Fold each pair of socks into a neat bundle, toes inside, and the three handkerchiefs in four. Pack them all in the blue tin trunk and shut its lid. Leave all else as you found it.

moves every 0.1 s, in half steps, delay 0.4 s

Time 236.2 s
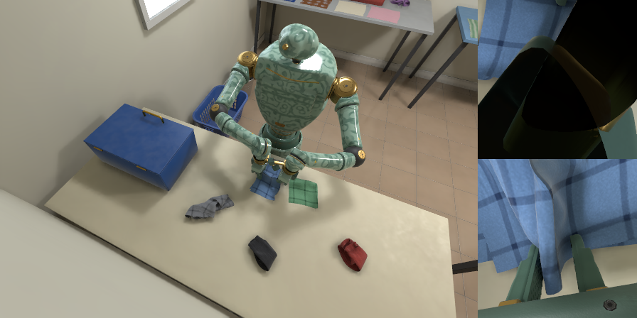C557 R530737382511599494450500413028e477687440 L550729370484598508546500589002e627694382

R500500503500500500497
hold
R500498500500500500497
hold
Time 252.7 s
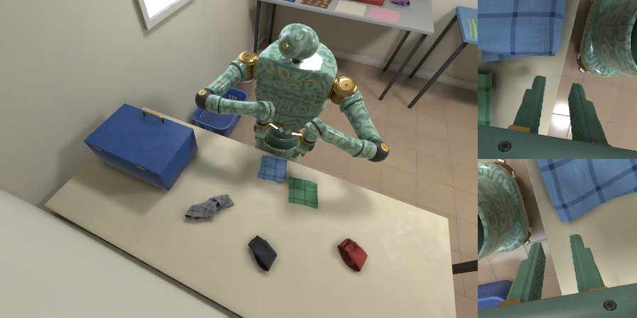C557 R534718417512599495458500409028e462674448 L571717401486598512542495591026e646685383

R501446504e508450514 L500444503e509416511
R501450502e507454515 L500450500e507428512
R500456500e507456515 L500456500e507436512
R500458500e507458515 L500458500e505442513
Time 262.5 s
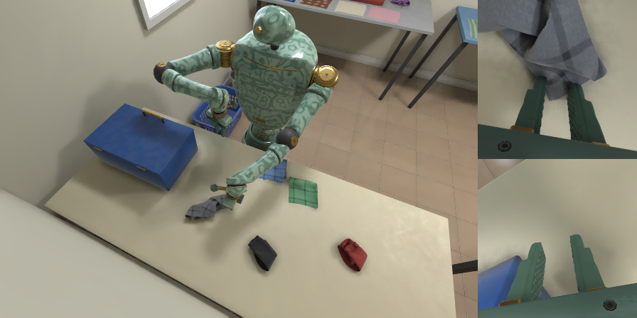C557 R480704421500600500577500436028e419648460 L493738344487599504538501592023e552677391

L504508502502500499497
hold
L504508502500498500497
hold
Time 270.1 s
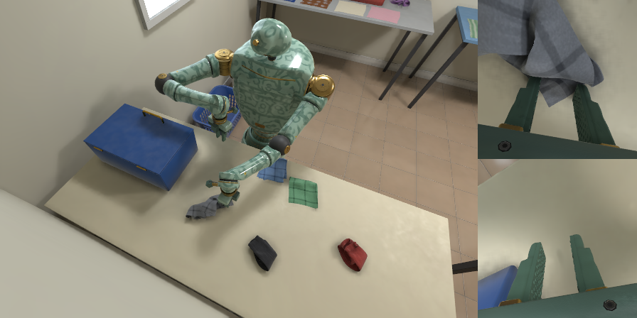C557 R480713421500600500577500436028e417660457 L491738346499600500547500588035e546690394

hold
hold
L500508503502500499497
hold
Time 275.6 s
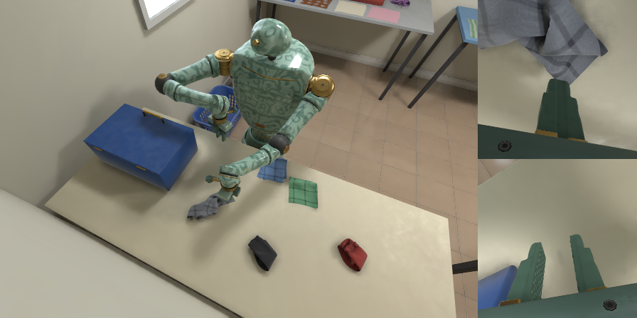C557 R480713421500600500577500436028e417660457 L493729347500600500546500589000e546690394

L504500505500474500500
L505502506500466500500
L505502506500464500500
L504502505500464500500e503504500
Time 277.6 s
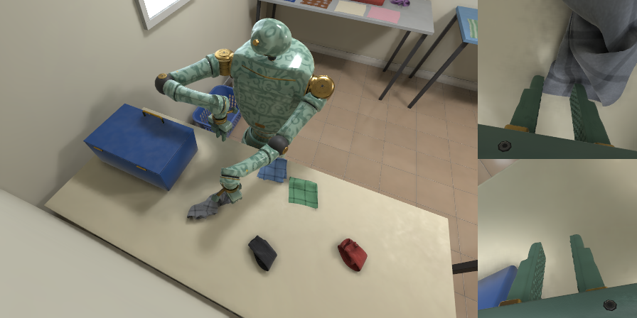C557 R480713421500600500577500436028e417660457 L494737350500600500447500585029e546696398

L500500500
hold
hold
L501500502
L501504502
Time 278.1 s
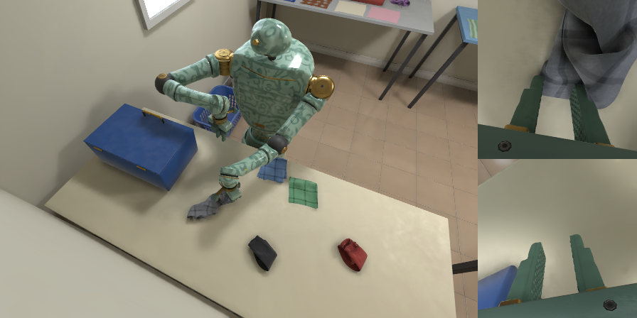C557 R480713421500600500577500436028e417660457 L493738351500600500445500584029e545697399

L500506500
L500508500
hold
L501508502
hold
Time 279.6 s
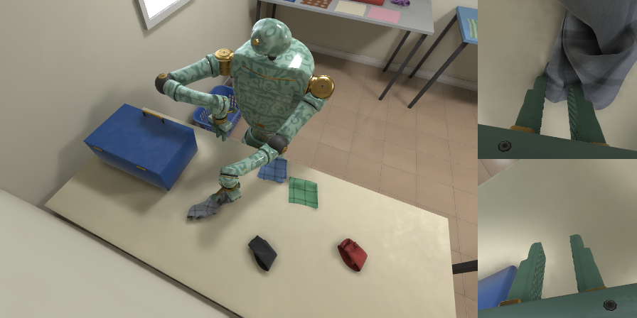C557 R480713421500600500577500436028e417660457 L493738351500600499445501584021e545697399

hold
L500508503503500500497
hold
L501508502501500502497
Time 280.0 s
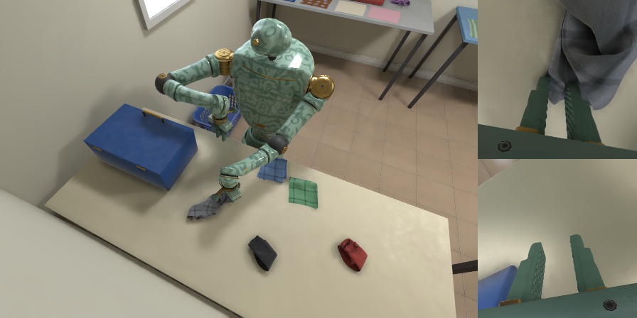C557 R480713421500600500577500436028e417660457 L493738351500600499445501584018e545697399

hold
L502508503502500499497
hold
hold
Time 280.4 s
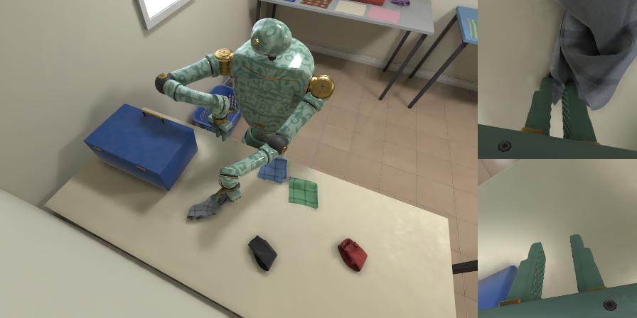C557 R480713421500600500577500436028e417660457 L493738351500600500445500584012e545696399

hold
hold
hold
hold
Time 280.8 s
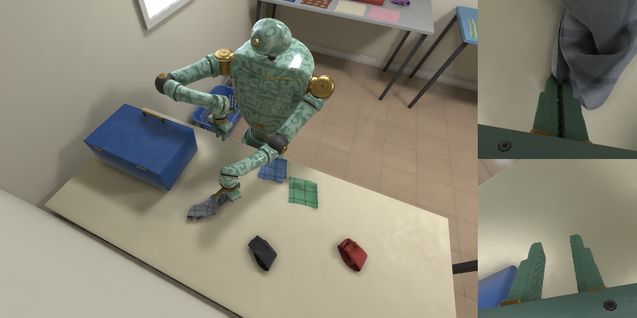C557 R480713421500600500577500436028e417660457 L493738351500600500445500584003e545697399

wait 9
L500492503500500500497e508502497
L500474503498500501500e509500493
L498450504495500504500e508496491
L498434507494500502500e506490488
L499428506494500502500e505484484
L498430504494500502500e505478481
L497428502494500502500e507472477
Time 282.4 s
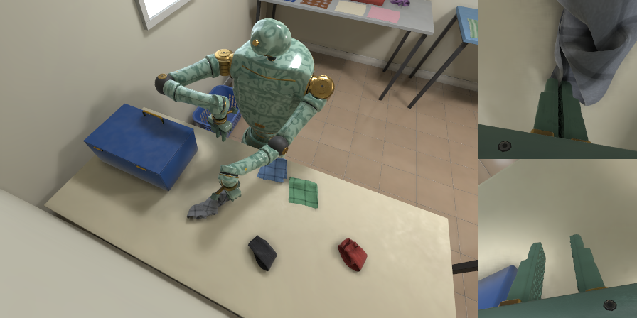C557 R480713421500600500577500436028e417660457 L492733351499600498445501583002e547697398

L498428504494500502500e514468469
L498428504495500504500e522460460
L499428506495500504500e528448455
L499428506495500504500e530438454
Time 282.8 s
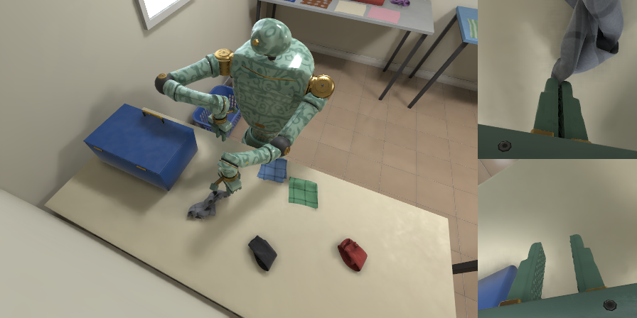C557 R480713421500600500577500436028e417660457 L492718352497600493445505583002e548693394

L501426504494500502500e528432458
L501428504494500502500e524428463
L500428503495500504500e522426470
L501428504497500505500e522426476
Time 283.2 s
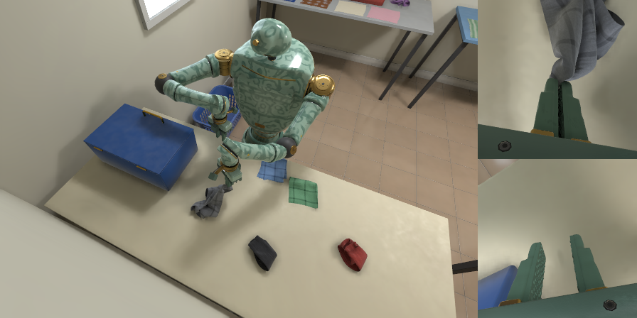C557 R480713421500600500577500436028e417660457 L491703353495599488445507583002e553682385

L501428504495500506500e522426480
L505428503495500506500e523428484
L508428504495500506500e524430489
L511428504495500506500e522438493
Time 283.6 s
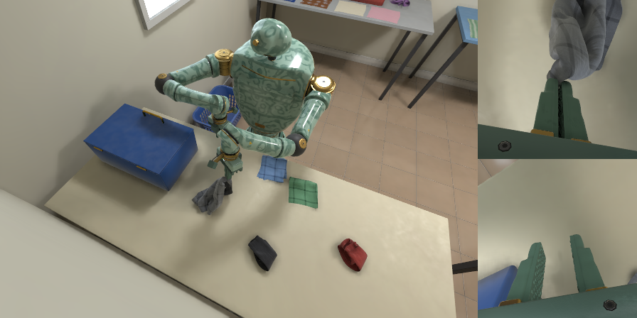C557 R480713421500600500577500436028e417660457 L491690354493599484445509583002e557671379

L511428504495502506500
L512428503495502506500e519444498
L512428503494500505500e517442502
L512428503494500505500
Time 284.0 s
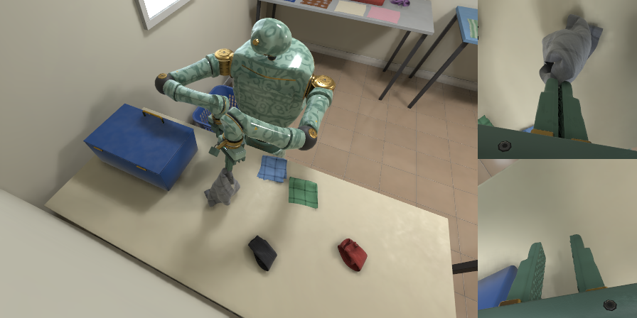C557 R480713421500600500577500436028e417660457 L493673355488597480444510582002e563653376

L514430505494500505500
L515430503494500505500
L517434502495500504500
L515446503495500504500
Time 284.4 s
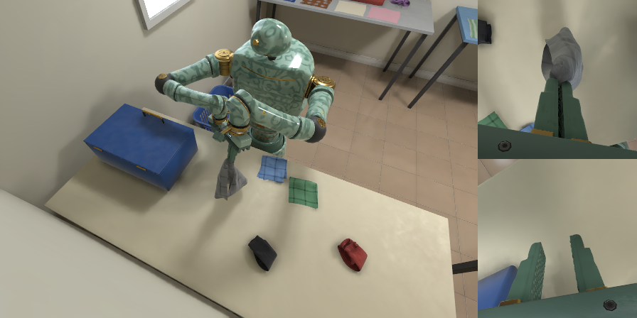C557 R480713421500600500577500436028e417660457 L495661355485596477444511582002e566644375

L512462503
L506480501
hold
hold
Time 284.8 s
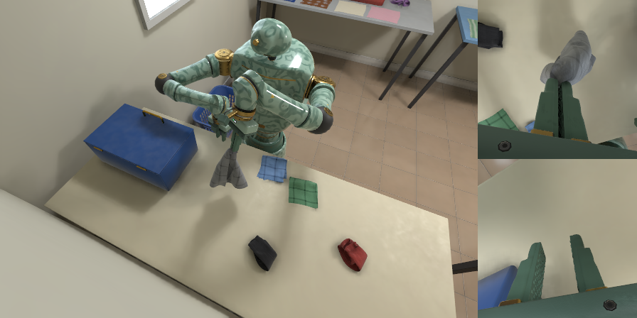C557 R480713421500600500577500436028e417660457 L498645356481594473444512582002e569632378

hold
hold
hold
hold
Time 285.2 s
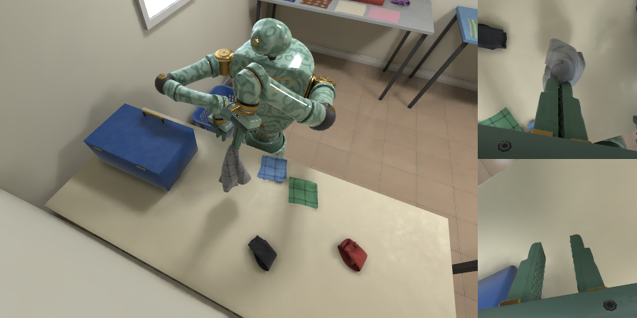C557 R480713421500600500577500436028e417660457 L499643356481594473444512582002e570631378

hold
hold
hold
hold
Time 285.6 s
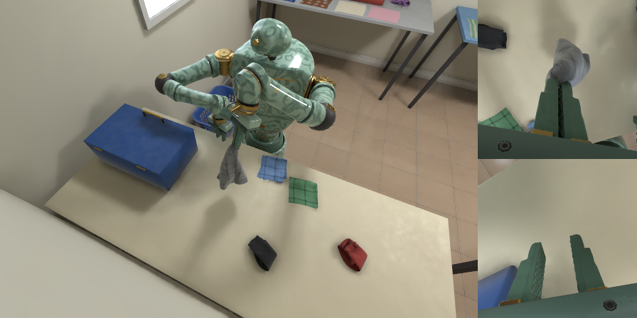C557 R480713421500600500577500436028e417660457 L499643356481594472444512582002e570631378

hold
hold
hold
hold
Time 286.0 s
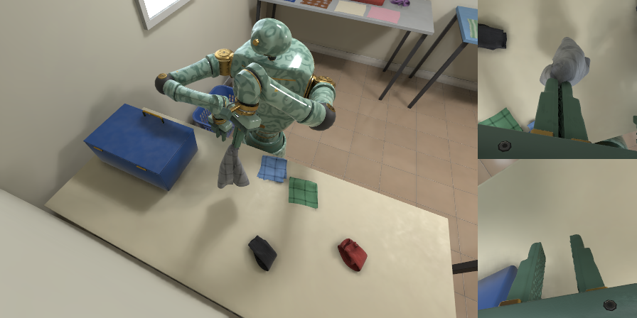C557 R480713421500600500577500436028e417660457 L499643356481594472444512582002e570631378

hold
hold
hold
hold
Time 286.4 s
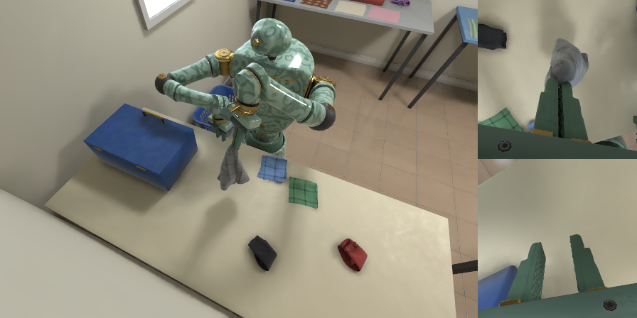C557 R480713421500600500577500436028e417660457 L499643356481594472444512582002e570631378

hold
hold
hold
hold
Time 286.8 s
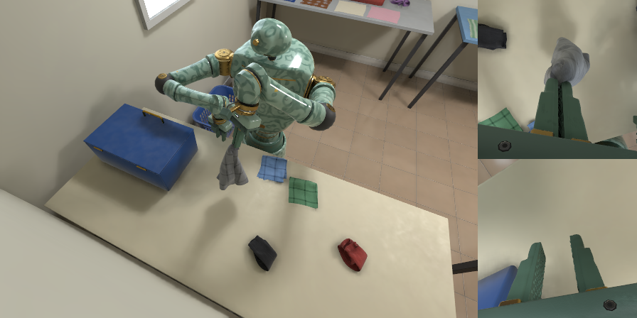C557 R480713421500600500577500436028e417660457 L499643356481594472444512582002e570631378

hold
hold
hold
hold
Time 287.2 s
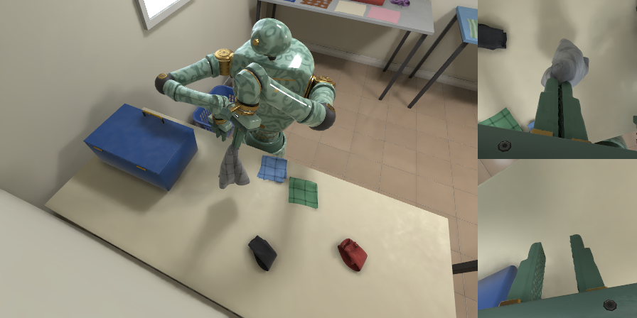C557 R480713421500600500577500436028e417660457 L499643356481594472444512582002e570631378

hold
hold
hold
hold
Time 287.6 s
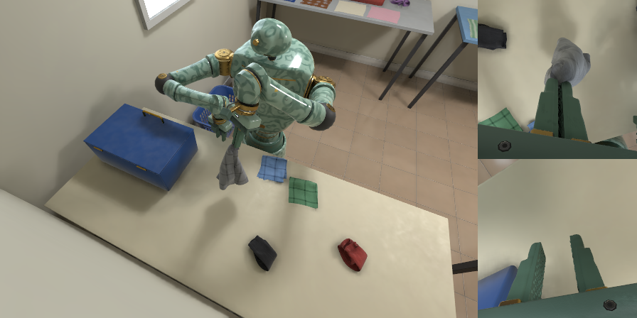C557 R480713421500600500577500436028e417660457 L499643356481594472444512582002e570631378

hold
hold
hold
hold
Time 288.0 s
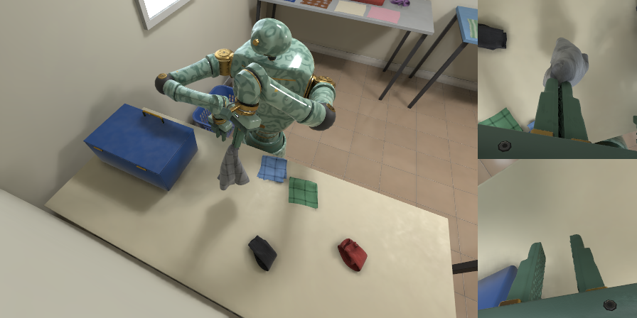C557 R480713421500600500577500436028e417660457 L499643356481594472444512582002e570631378

hold
hold
hold
hold
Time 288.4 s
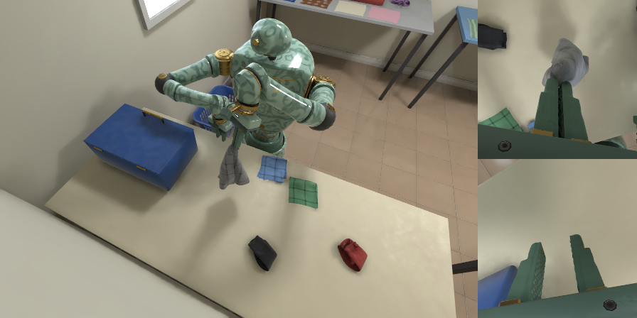C557 R480713421500600500577500436028e417660457 L499643356481594472444512582002e570631378

hold
hold
hold
hold
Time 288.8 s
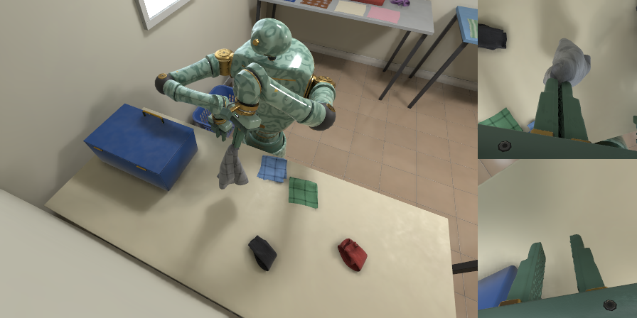C557 R480713421500600500577500436028e417660457 L499643356481594472444512582002e570631378

hold
hold
hold
hold
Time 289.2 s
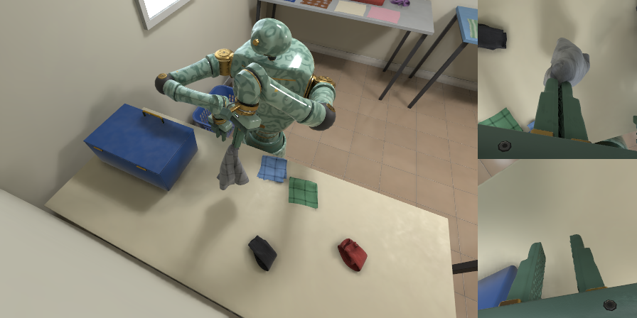C557 R480713421500600500577500436028e417660457 L499643356481594472444512582002e570631378

R500488497494494502532 L506494498498498501500
R499474493488488504500 L512486493495498504500
R501460489482480506500 L520478487494496505500
R503454485478476507500 L524476482494494505500
R502450480475474507500 L524474482494494505500
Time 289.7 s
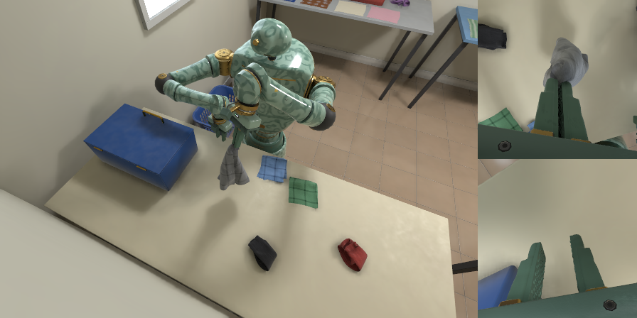C557 R480713421500600500577500436028e417660457 L499643356481594472444512582002e570631378

R503452478475474507500 L524474482492496503500
R504454476475474507500 L524474482492496503500
R506456475473474508500 L524476482494494505500
R508458474473474508500 L524476482492494506500
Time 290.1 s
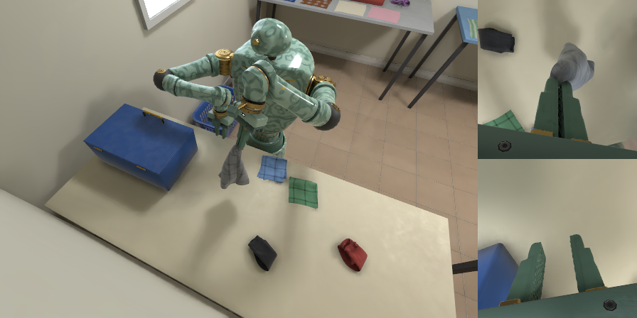C557 R480705418496599485586495449028e417654458 L503639352478592468441514579002e573630377

R508460474475474507500 L525476483492494506500
R509462470474476502500 L523478484494494505500
R510464467473476498500 L523478484494494505500
R510466464472476497500 L522478483492494506500
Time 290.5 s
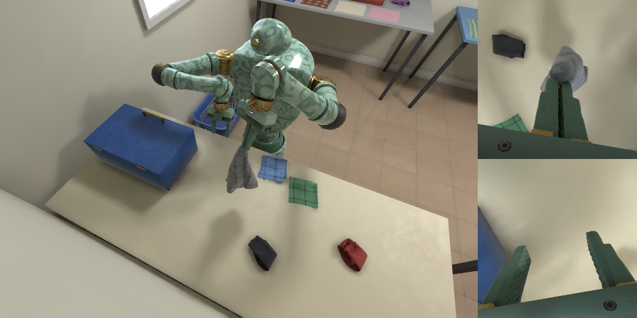C557 R481694412496593464595493470060e417647459 L508633348476589462437516576002e578628377

R513466462472476497500 L522478483492494506500
R516468459472476497500 L523480484494494505500
R517468456471476495500 L523480484494496505500
R517470456471476495500 L523480484494496505500
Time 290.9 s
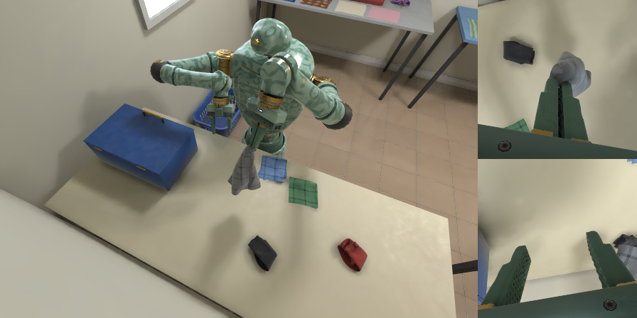C557 R483687406502586449599490487060e415647462 L513629344475587457434517573002e581627377

R517470456472476497500 L523480484494494505500
R517472456472476497500 L523480484492494506500
R520472457471476495500 L523482484492494506500e512506496
R521474458471476495500 L522484486494494505500e510506497
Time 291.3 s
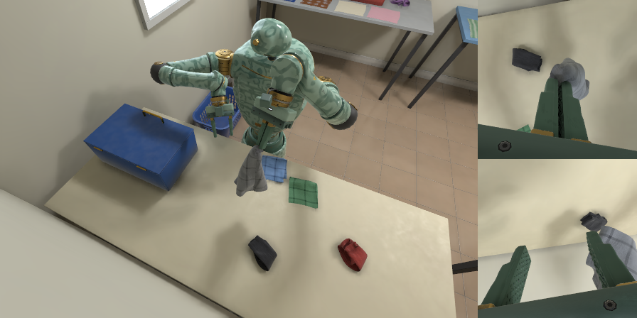C557 R486681397515573433599486507060e414650464 L517625341473583452431517570002e585627376

R521476458469476493500 L520484484494494505500e510506497
R522476460470478491500 L522484486492494503500
R523476462469480489500 L521484488492496503500
R523478462469480489500 L520486487495496504500
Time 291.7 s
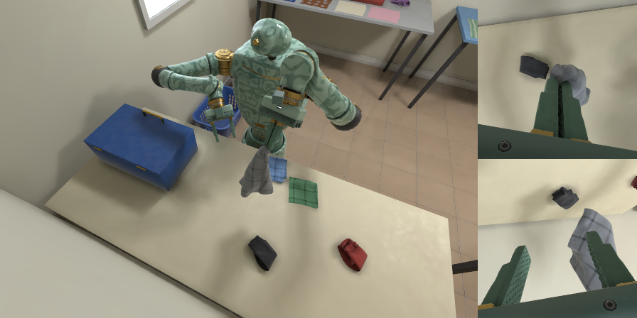C557 R489675388529558424596487526060e413656466 L522621337471580447427518566002e588628376

R522478460469482489500 L520488484495496504500
R523478462469482489500 L522488486495494504500
R526478465469480489500 L521486488494494505500
R527480463470480491500 L520486490494496505500
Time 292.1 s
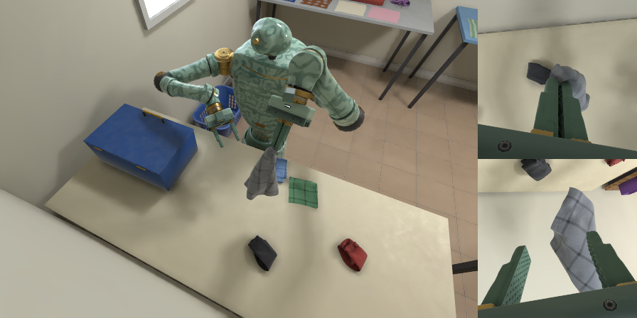C557 R494670379544538419589489544060e413664466 L527618334471576442424518563002e591628375

R524482463471482489500 L519490488494496505500
R521488471475486491500 L514492489
R514492482482490494500 L511494494497498502500
R507494492 L504494499
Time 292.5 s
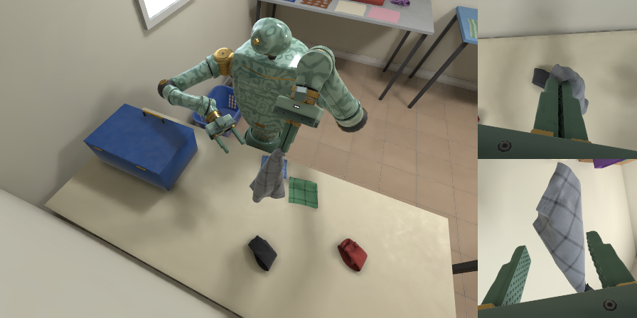C557 R499666370558516420582494558060e415672463 L531616331471573439421518559002e593629375

R502496499496498498500
R501498502
hold
hold
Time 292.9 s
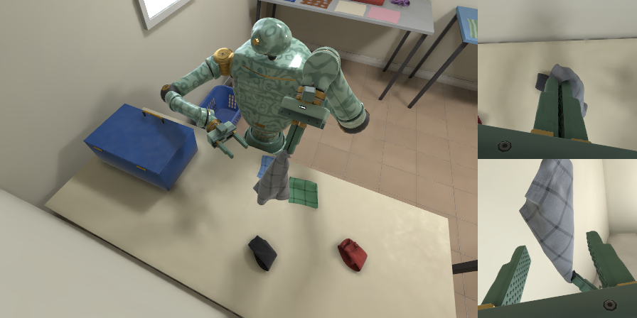C557 R502664365565501424576500565060e419676459 L533614329470571436420518557002e595630374

hold
hold
hold
hold
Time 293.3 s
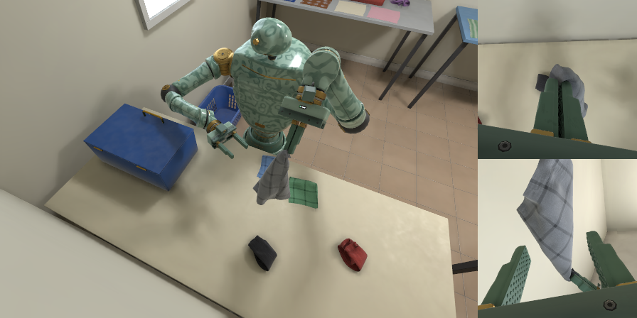C557 R502663364566500425575500566060e419676459 L533614329470571436420518557002e596630374

hold
hold
hold
hold
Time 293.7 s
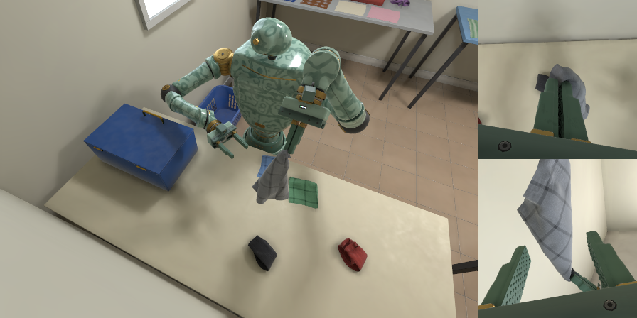C557 R502663365566500425575500566060e419676459 L533614329470571436420518557002e596630374

hold
hold
hold
hold
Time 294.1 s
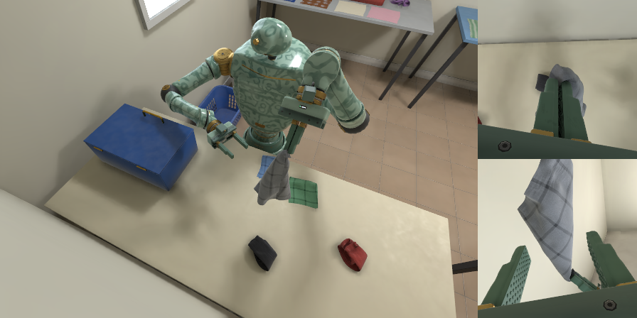C557 R502663365566500425575500566060e419676459 L533614329470571436420518557002e596630374

hold
L501500502499500498500
L501500502498506494500
L501500502499514488500
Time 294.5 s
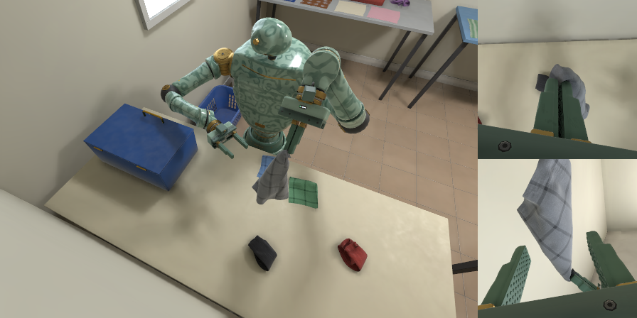C557 R502663365566500425575500566060e419676459 L533614329470571436420518557002e596630374

L500500503498520484500
L501502504496526478500
L501504504496528475500
L501502504496528475500
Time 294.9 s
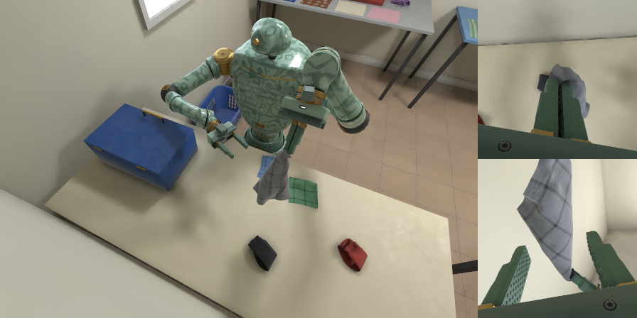C557 R502663365566500425575500566060e419676459 L533614329470572437424522561002e595630374

L500502503494528477500
L502502503494528477500
L502502503496528475500e498494504
L502500503496528475500e503484508
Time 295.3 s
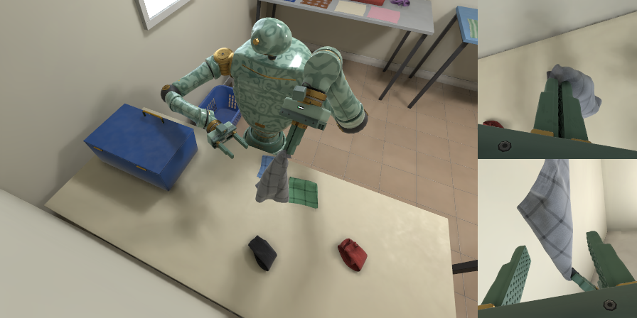C557 R502663364566500425575500566060e419676459 L533615329471575441442535573002e594630375

L500502503496530475500
L501500504494530477500
L502502503494528477500e501492504
L502502503497528477500
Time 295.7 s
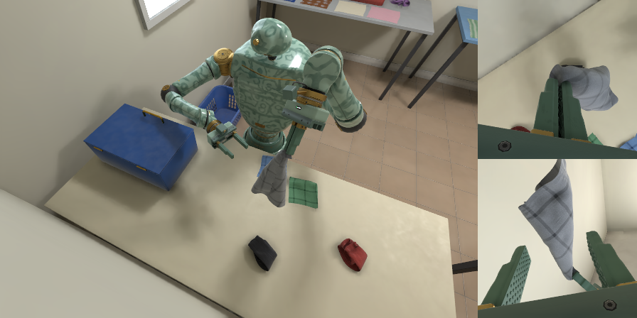C557 R502664364566500425575500566060e419676459 L534616330472578443462545581002e593629375

L502500503497530477500e501486507
L500500503496530478500
L501500502495530481500e504492505
L500502503495532481500
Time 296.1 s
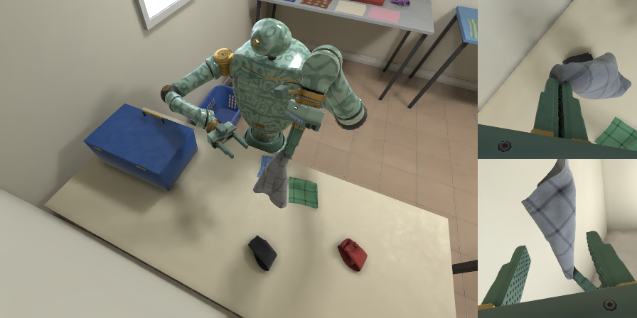C557 R502663365566500425575500566060e419676459 L534617330475580446488553584002e593627376

L502500503495532481500
L501502504497532480500e498492504
L501500504498532481500
L502500503496532482500e501490504
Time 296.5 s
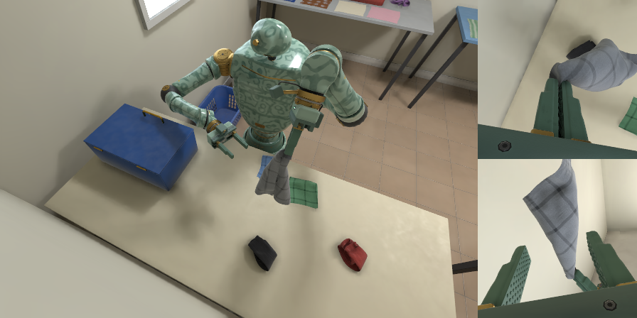C557 R502663365566500425575500566060e419676459 L534617330476583450519555582002e592624377

L502500503495532481500
L501500502495532481500e499490506
L500500503495532481500
L501500504498532481500e494492505
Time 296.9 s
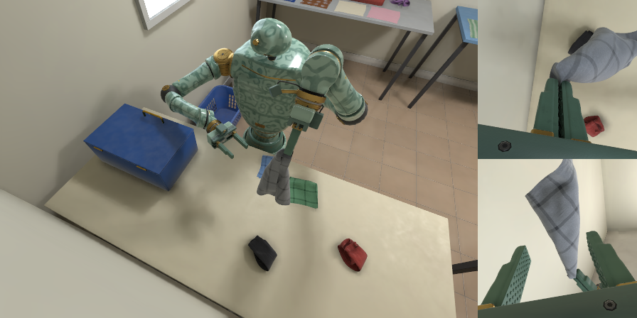C557 R502663365566500425575500566060e419676459 L534617331477585453542552574002e592623378

L502500503498532481500e495488506
L502498503495530481500
L502498503496524485500
L500498503497518490500
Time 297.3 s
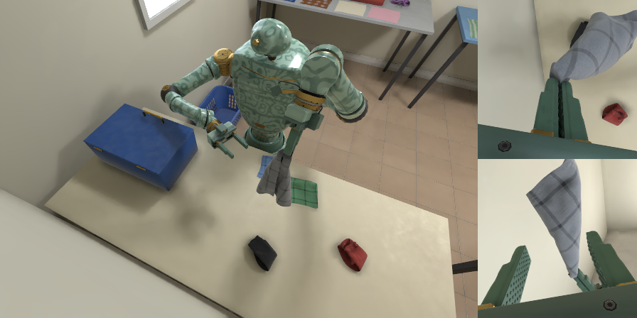C557 R502663365566500425575500566060e419676459 L534618331478587456565547560002e591621378

L501500502
L501500502
L501500502500500500500
hold
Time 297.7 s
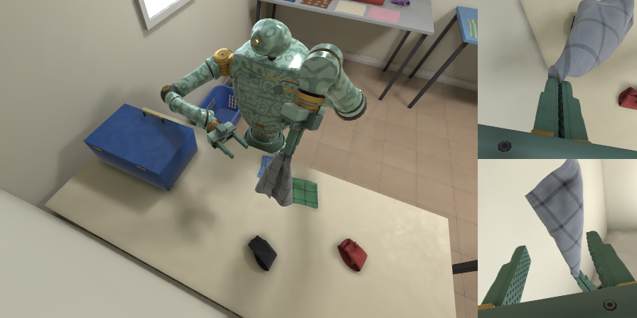C557 R502663365566500425575500566060e419676459 L534618331481589458582538543002e590620379

hold
hold
hold
hold
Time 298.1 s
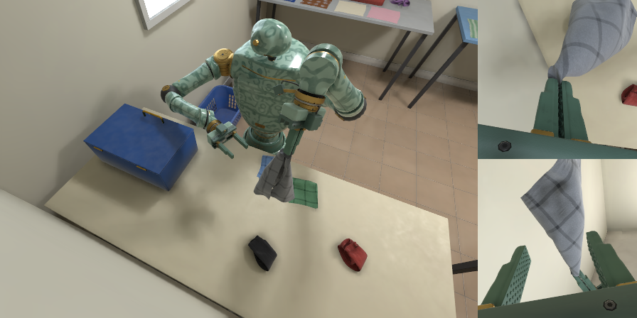C557 R502663365566500425575500566060e419676459 L534618331481589458582538542002e590620379

hold
L501498502499508496500e504490505
L501498502498516491500
L502500503497524490500
